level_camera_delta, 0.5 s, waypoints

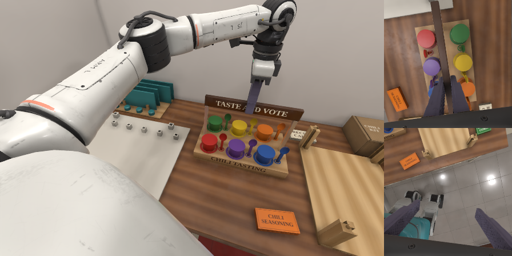R 339 142 -84, 0 100 0, 74 0 -68, 128. L 190 324 452, 0 100 0, 28 0 96, 14. Base. Head 43 42. Camera 528, 0 67 74, 100 0 0

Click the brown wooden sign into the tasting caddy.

R500500500 L500509500500500500494 B500500500
